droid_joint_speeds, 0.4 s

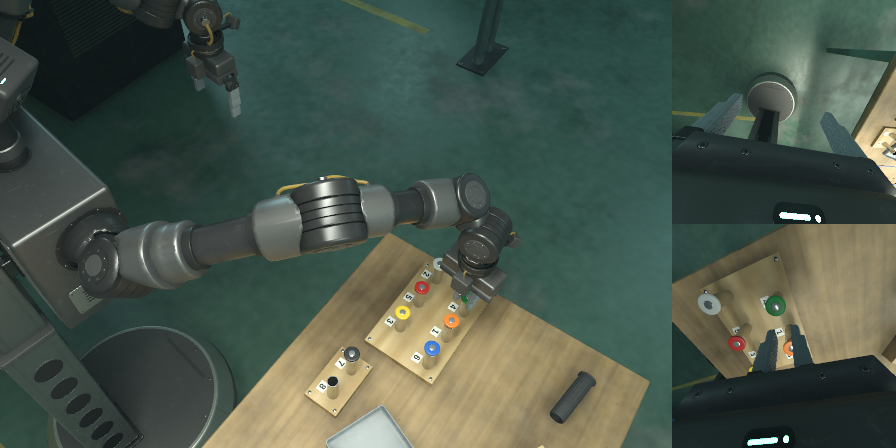R joints -51 137 5 60 -51 50 104, 527 -662 118, 0 0 -100, 0 -100 0, 20. L joints 153 -11 -133 91 -26 60 -156, 457 -32 287, 0 0 -100, 0 -100 0, 110. Torso joints 660. Camera -73 -904 1127, 44 43 -79, 70 -71 0

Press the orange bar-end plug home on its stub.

[0.23, -0.16, -0.05, 0.32, -0.05, -0.24, 0.00, 0.82, 0.00, 0.01, -0.01, 0.00, 0.00, 0.00, -0.01, 0.00, -0.001]
